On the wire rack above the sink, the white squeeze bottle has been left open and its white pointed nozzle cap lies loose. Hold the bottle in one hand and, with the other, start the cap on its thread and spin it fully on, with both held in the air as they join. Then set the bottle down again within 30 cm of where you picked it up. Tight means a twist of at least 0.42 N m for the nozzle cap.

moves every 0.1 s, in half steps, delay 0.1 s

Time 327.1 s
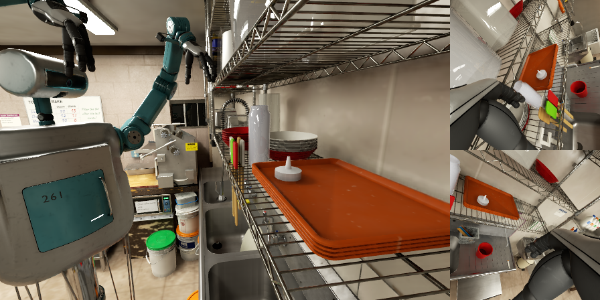C513 R420481370500600500579500438096t515488623i521606624m504606625e353466341 L478481442500600500422500562096t515512623i521394624m504394625e431483501

hold
L498504490503502497500t500498500i500501500m500501500
L496512478505504491500t500491503i500506502m500503501
L494524461509510484500t500498501i500502501m500503500
L495534445511514478500t500496501i500505501m500504500
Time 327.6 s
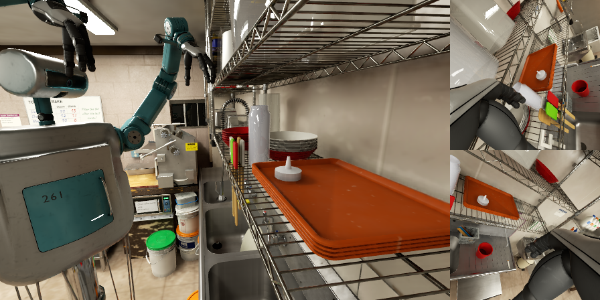C513 R420481370500600500579500438096t515488623i521606624m504606625e353466341 L478483439504600503423502564096t515507624i521397625m504396626e431482501

L502540433514516475500t500496500i500503500m500504500
L511544430516516472500i500502500m500505500
L520546428516516472500t500496500i500504499m500504500
L530548428516516472500t500497500i500503498m500505500
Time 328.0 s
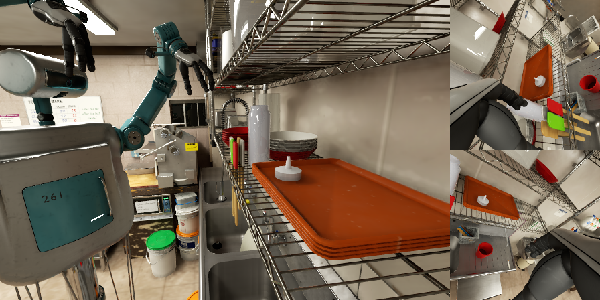C513 R420481370500600500579500438096t515488623i521606624m504606625e353466341 L479491425524596512432508573085t515503625i521405627m504401626e432481499

L538548429516516472500t500496500i500503498m500504500
L543548429518516470500t500496500i500499499m500505500e535492459
L546548429516518469500t500497500i500504500m500509500e552504455
L549550429515518471500t500496500i500505500m500505500e555508452
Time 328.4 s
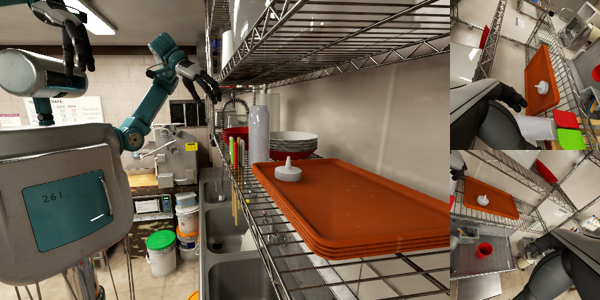C513 R420481370500600500579500438096t515488623i521606624m504606625e353466341 L488501410545587521443511581076t515498625i521408626m504407626e436477491

L549550429516516472500t500492500i500509500m500505500e556510448
L546550426516516472500t500496500i500504500m500505500e554512441
L543550426518516470500t500493500i500504500e557520438
L542550425516518469500t500497500i500504500m500505500e561530436
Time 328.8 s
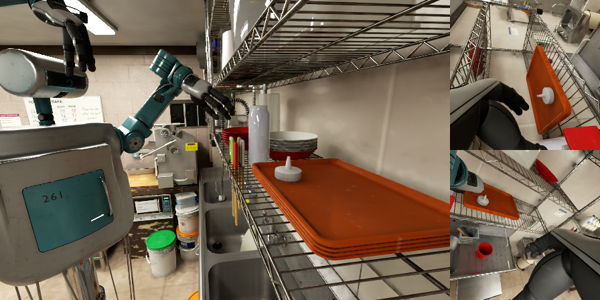C513 R420481370500600500579500438096t515488623i521606624m504606625e353466341 L499511395565572524455511589063t515492625i521415626m504414626e448479479

L542550425516518469500t500492500i500504500m500505500e564540436
L542550428515516471500t500497500i500505500m500506500e561548436
L543552429516516472500t500492500i500505500m500505500e549546434
L546552429518516470500t500496500i500505500m500506500e541546435
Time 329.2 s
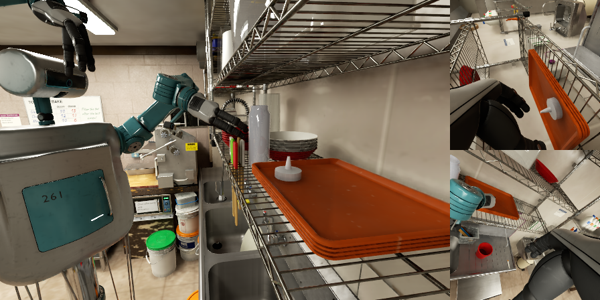C513 R420481370500600500579500438096t515488623i521606624m504606625e353466341 L508521379581554523468507594051t515486625i521421626m504420626e460487465

L549550437516516472500t500492500i500506500m500506500e536548444
L553546448514514475500t500496500i500506500m500506500
L553538467511512481500t500496500i500505500m500505500
L547528485506508487500t500496499i500504499m500503499
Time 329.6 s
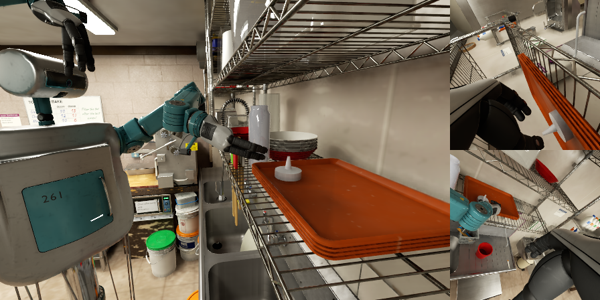C513 R420481370500600500579500438096t515488623i521606624m504606625e353466341 L519531366592535519479501598037t516479625i521428626m504428626e468496452

L531516498502504494500t500487497i500509498m500505498
Lt500497499i500502499m500501499
Lt500493499i500504500m500503500
L500498500t500505501i500496501m500498501
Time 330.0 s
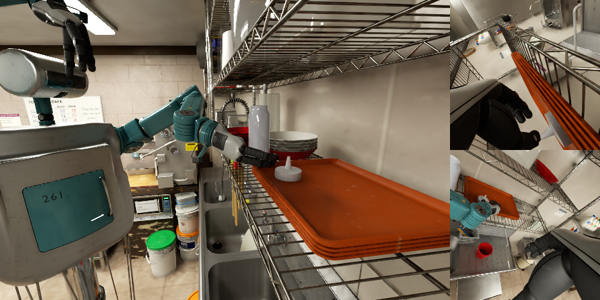C513 R420481370500600500579500438096t515488623i521606624m504606625e353466341 L525534365593531518481500598024t516472623i521434624m504431624e469499450

Lm500499501
L511502502t500504501i500498501m500500501
L527508505m500501500
L540514509
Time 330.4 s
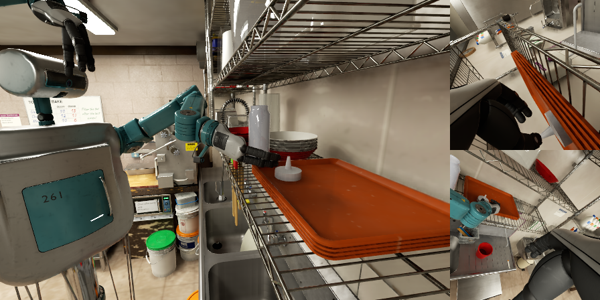C513 R420481370500600500579500438096t515488623i521606624m504606625e353466341 L526534365593531518481500598029t515475624i521431626m504431626e469499450

L545516510i500502500m500501500
L540514509t500495500i500506500m500505500
L533510508i500506500
L520508504t500495500i500507500m500505500
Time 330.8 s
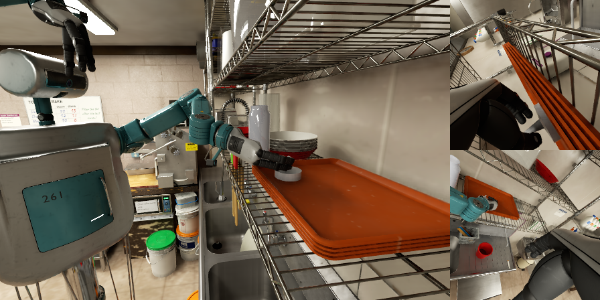C513 R420481370500600500579500438096t515488623i521606624m504606625e353466341 L535537367593531518481500598023t516473624i521435626m504434625e471502451

Lt500496500i500507500m500505500
L501500498t500496500i500507500m500505500
Lt499496500i500507499m500505500
L500500500t499496500i500507499m500505500
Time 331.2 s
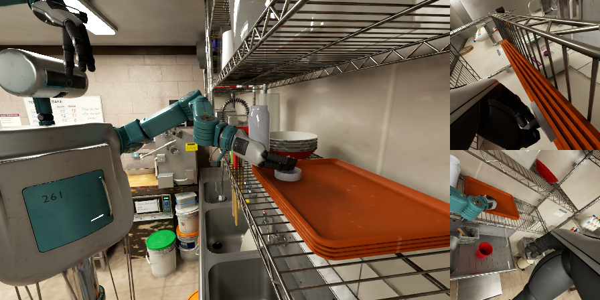C513 R420481370500600500579500438096t515488623i521606624m504606625e353466341 L537538367593531518481500598011t516468624i521443626m504440625e471503451

Lt500501500i500502499m500505500
Lm500505500
Lm500505500
Lt500493498i500504499m500500499
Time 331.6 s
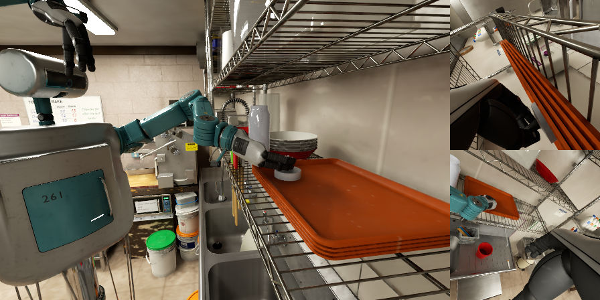C513 R420481370500600500579500438096t515488623i521606624m504606625e353466341 L537538368593531518481500598008t515469625i521445625m504446626e471503451

Lt501489498i500506499m500500499
Lt500492498i500504499m500499499
Lt500494499i500505499
L500500500i500506498
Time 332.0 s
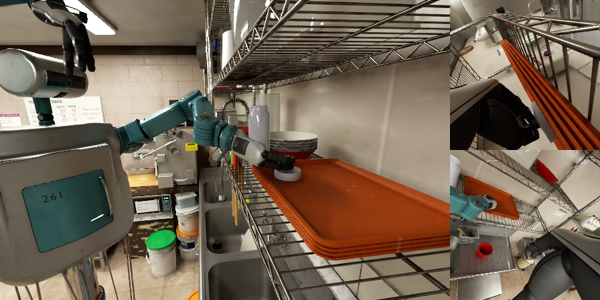C513 R420481370500600500579500438096t515488623i521606624m504606625e353466341 L537538368593531518481500598006t515466624i521445626m504446625e471503451

Lt501493498m500501499
Lt501492498
Lt501491498i499506498
hold
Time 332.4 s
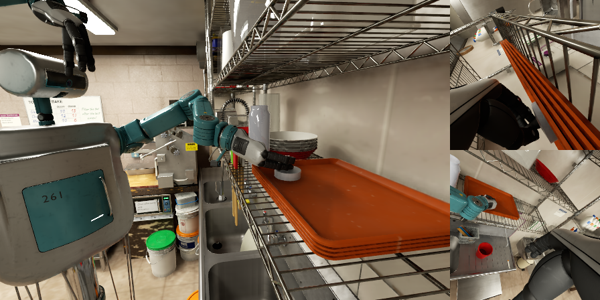C513 R420481370500600500579500438096t515488623i521606624m504606625e353466341 L537537368593531518481500598005t515467625i522446626m504447624e471503451

hold
L498498499t501491497i499507497
R504502498500496500500t500506501i500494501m500494500 L492482501500506500500i499508497
R508506497500492500500t500511501i500489501m500488500 L483464501501512498500
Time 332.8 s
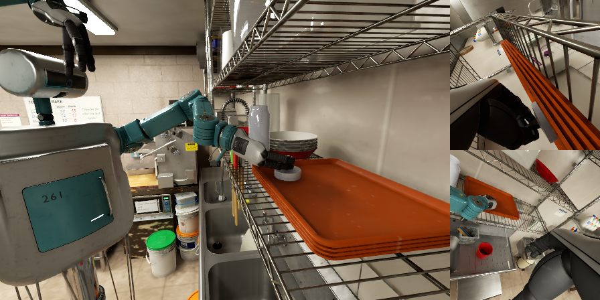C513 R420481370500600500579500438096t515488623i521605624m504606625e353466341 L536537367593531517482500598005t515466625i521446626m504446624e471503451

R514510493500486500500t500508501i500493501m500489500 L469452505500522500500m500502499
R518514492500480500500t500506500i500495500m500495500 L452452506500530500500
R522516490500476500500t500503500 L441454507498536499500t502490497e489492567
R525520490500474500500t500511501i500493501m500498500 L435462507500538500500t503489497e489498567
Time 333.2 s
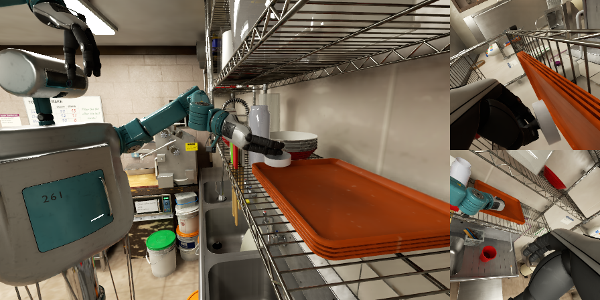C513 R423484368500600500585500448081t515499624i521595626m504595625e354467337 L529527368595531501499500600005t514466624i521446626m504446624e469499459

R526522488500474500500t500502500i500499500m500499500 L435468507500538500500
R527520487500472500500t500498500 L435474505500538500500
R527520487500472500500 L434480503500538500500
R527522487500472500500 L432486505500538500500
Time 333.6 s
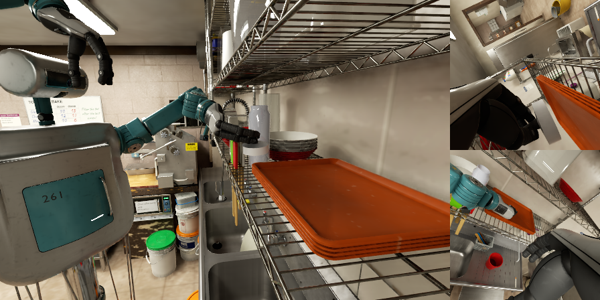C513 R429488366500600500594500466077t515501625i521593626m504594625e357471331 L514521368592530474527500596005t515466624i521446626m504446624e466498473

R527522487500472500500 L432490505500538500500
R526522488500472500500 L434496503500538500500
R526522488500472500500 L433502500500540500500
R525522487501472498500 L432510499502540501500
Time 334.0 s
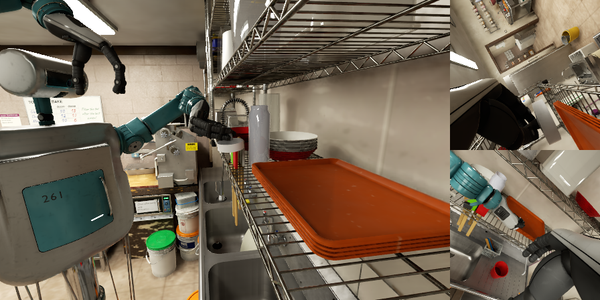C513 R435493363500600500599500486079t515500625i521593626m504594625e360476325 L500519368581530449553500585005t515466624i521446626m504446624e462497482

R526522485501474498500 L430514498500538500500
R526522485500474500500 L432516496500536500500
R526524488500472500500 L430522495502538501500
R528526490500472500500 L429526494502540501500
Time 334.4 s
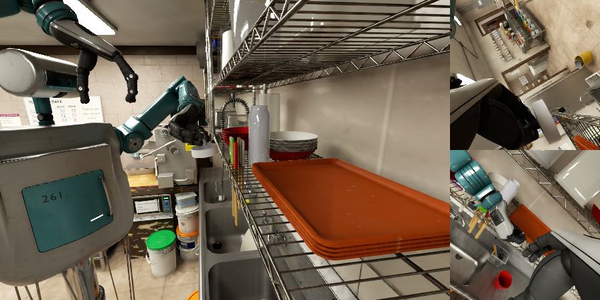C513 R440497360500600500600500506079t515500625i521593626m504594625e364482320 L484522367564529429574500567005t515466624i521446626m504446624e454487483

R527526487500472500500 L427524487500540500500
R526526488500472500500 L425522483500538500500e513502482
R523526488500474500500 L422516480502538501500e519508482
R521524491500478500500 L423510478502538501500e518508476
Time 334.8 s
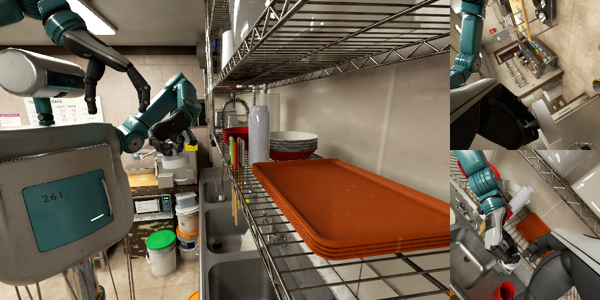C513 R446503358500600500596500527079t515500625i521593626m504594625e369488316 L468527363542530414590500544005t515466624i521446626m504446624e453484479

R517524493500482500500 L430504476502534501500e516506472
R514522493500484500500 L440498477500528500500e517508475
R510520495500488500500 L455494482500522500500e516510482
R507518498500492500500 L468494488500516500500
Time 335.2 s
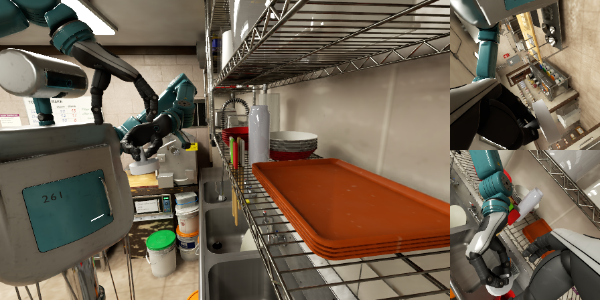C513 R449508356500600500592500539079t515500625i521593626m504594625e372493315 L453527358521531407598500522005t515466624i521446626m504446624e457486474

R503510500 L484496494
R500502500500498500500
L499498502
hold
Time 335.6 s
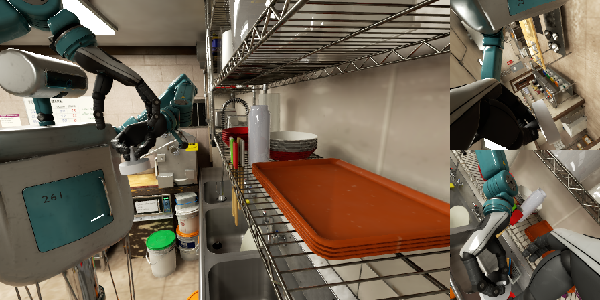C513 R450509356500600500591500542079t515500625i521593626m504594625e373495314 L449527357516531406599500517005t515466624i521446626m504446624e458486472

R500504500t500502500i500498500m500498500 Li499509497m500503499
R502520501i500499500m500499500 L501500498502500504500t503489497
R503538500t500507500i500496500m500497500 L501500498502500507500i500509496
R503558500t500499500i500500499m500499500e497520479 L504500498502500510500i500509496
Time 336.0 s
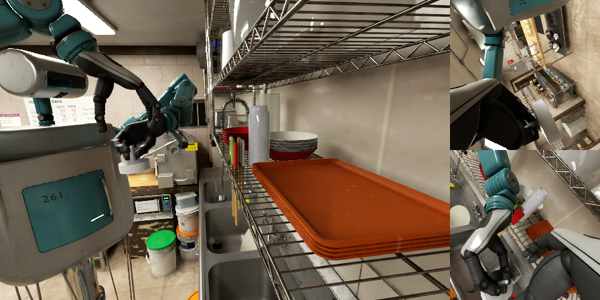C513 R450512357500600500591500542076t515502625i521592626m504593625e373496313 L449527357516532406599502517005t515466624i520446626m504447624e458486472

R503570503t500504500i500497500m500497500e494524476 L503498500502500510500e508508499
R503568503t500498500i500501500m500500499 L501500498503500508500
R503558503t500501500i500496500m500498500 L503500500502500507500e509510502
R502544501t500503500i500495500m500495500 Le506510502
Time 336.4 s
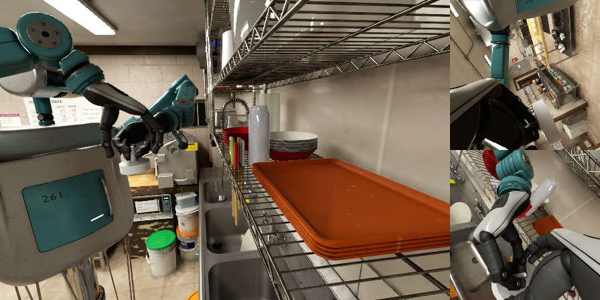C513 R451526357500600500591500542072t515504625i521590625m504591625e373501309 L450527357513534407598507517005t515467625i521447625m504447624e459487472

R500532503
R500516503i500495500m500495500
Rt500503500i500495500m500495500
R500500500t500503500i500495500m500495500
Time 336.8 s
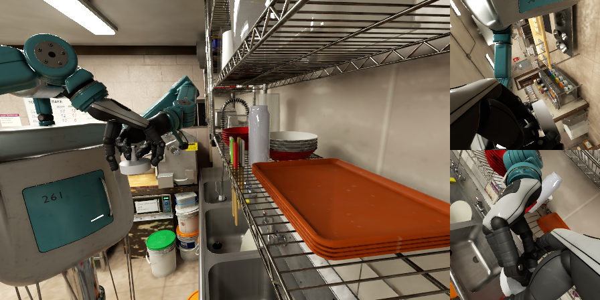C513 R451531357500600500591500542063t515507625i521584625m504585625e373504307 L450527357513534407598509517005t515467625i521447625m504447624e460488472

Rt500503500i500495500m500495500
Rt500503500i500501500m500499500 L500500500
Rt500501500i500499500
Rt500506500i500496500m500498500
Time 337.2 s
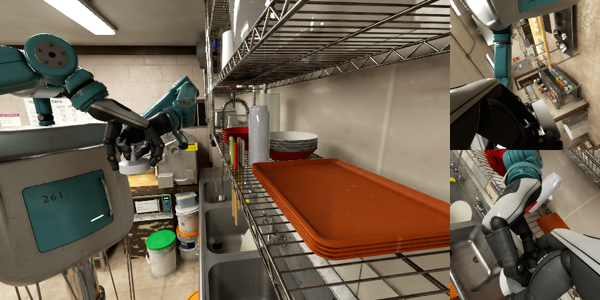C513 R451531357500600500591500542059t515508625i521582625m504582625e373504307 L450527357513534407598509517004t515466625i521447625m504447624e460488472

Rt500510499i500492499m500496499
Rt500511499i500492499
Rt500512499i500491499m500495499
Rm500495499
Rt501512499
Rt501515499i499490499m500494499 Lt502491497i499506498
Rt501521497i499486498m500492499 Lt501497499i500502499m500501499
Ri499485498 Lt500501500i500499500m500499500
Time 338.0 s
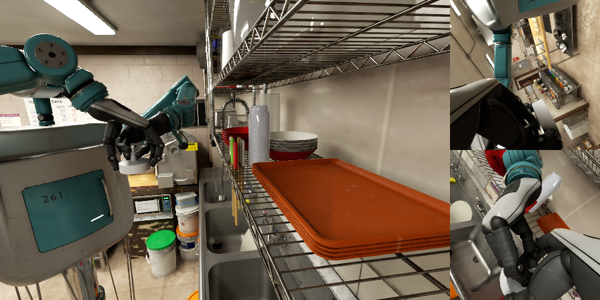C513 R451531357500600500591500542055t515510624i521580625m504581625e373504307 L450526357513534407598509517005t515467624i521446625m504447624e459488472

Rt501522497m500491499 Lt500501500i500499500m500498500
Lt500502500i500498500m500498500
Lt500502500i500498500m500497500
Lt500503500i500497500m500497500
Lt501504500
hold
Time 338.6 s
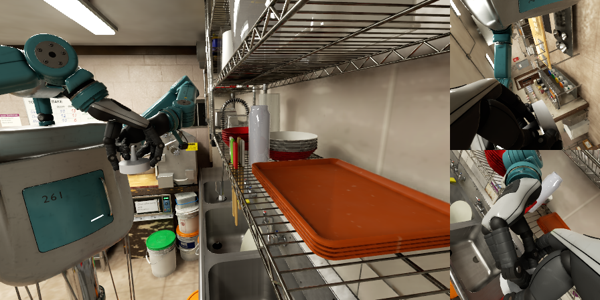C513 R451531357500600500591500542055t515510624i521580625m504581625e373504307 L450526357513534407598509517010t514469624i521443625m504443624e459488472

Lt501504500
L500500503
L501494517500498500500
L504488538500494500500t500504501m500499501
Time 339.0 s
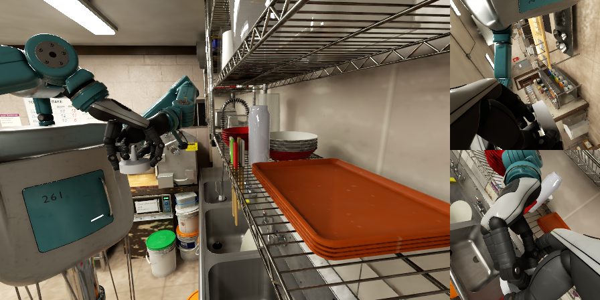C513 R451531357500600500591500542055t515510624i521580625m504581625e373504307 L450526358513534407598508517012t515470624i521442625m504443624e459488472

L510482562498488499500
L518478577500482497500t500504501
L528480575500476497500
L537484564500470497500t500502500i500495500m500496500
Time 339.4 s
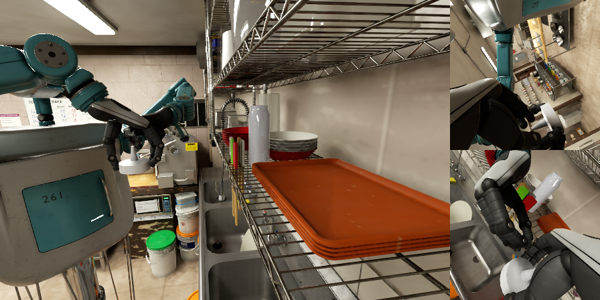C513 R451531357500600500591500542055t515510624i521580625m504581625e373504307 L453522371523534409596507527016t515473625i521442625m504442625e454489485

L547492549500466494500t500505499i500489500m500490500
L555496540500464494500t500509499i500484500m500484500
L558498534500464494500t500514500i500482500m500482501
L556498530500462494500t500517500i500482500m500481500
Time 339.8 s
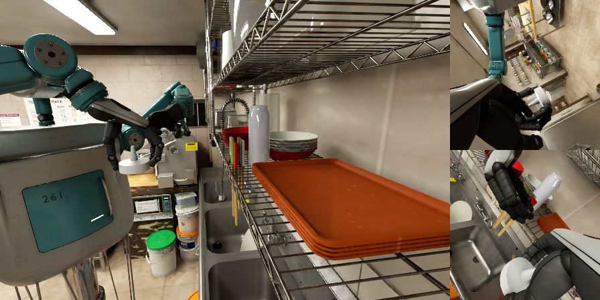C513 R451531357500600500591500542055t515510624i521580625m504580625e373504307 L464521381546532417587505550036t515480624i521429626m504430625e445491499

L553496528500462494500t500518500i500482500m500482500
L550494528500462494500t500516500i500484500m500483500
L549494529500462494500t500509500
L546492529500462494500
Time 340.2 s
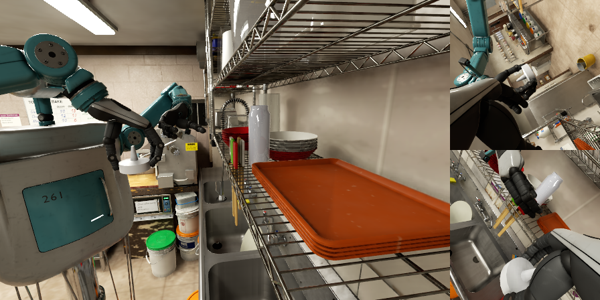C513 R451531357500600500591500542055t515510624i521580625m504580625e373504307 L476520388568529433570502572079t515501625i521407626m504407625e440492504

L545490531500462494500
L542488531500464494500
L542488531500464494500
L542488531500462494500
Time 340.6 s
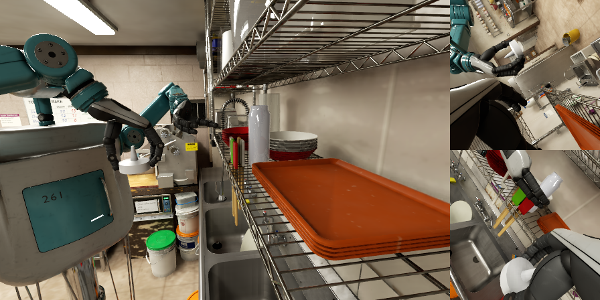C513 R451531357500600500591500542055t515510624i521580625m504580625e373504307 L487517396585525453548500588083t515503625i521405626m504404625e436491506

L542488531498462493500
L543488530497462495500
L547490528498464496500
L552492529500464494500
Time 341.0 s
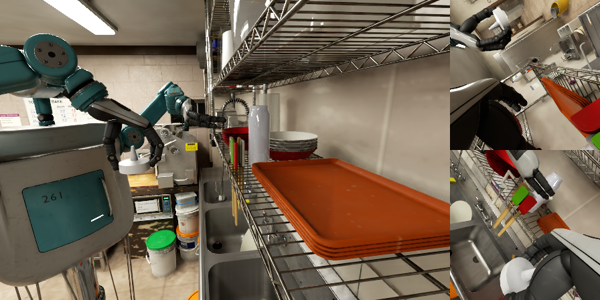C513 R451531357500600500591500542055t515510624i521580625m504580625e373504307 L496515403595521478522500597083t515503625i521405626m504404625e436490505

L553494525500466494500
L554498520498472496500
L549500514500480497500
L543504508500486497500
